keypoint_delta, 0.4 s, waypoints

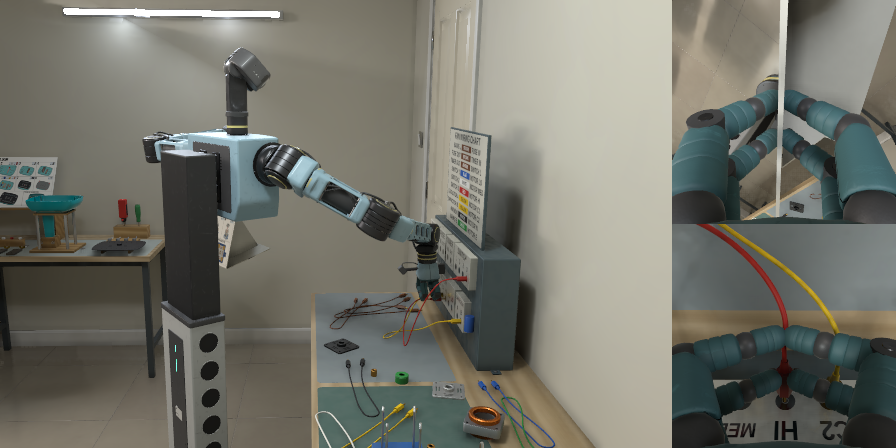R 294 625 1776, 7 100 0, -5 0 100, 0, tips 19 -5 109, 19 7 109, -19 10 108, -19 -9 108. L -441 354 2280, -20 97 -15, 78 25 58, 0, tips 18 4 129, 19 -8 129, -19 -9 130, -19 3 129. Base. Camera 713, 0 21 98, 100 -1 0

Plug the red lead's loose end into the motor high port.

R512500501501499500501499500t500506495i500490492m500492494r500507495 L500499500499500500499500500t500482489i500533474m501538468r500466473 B500500500
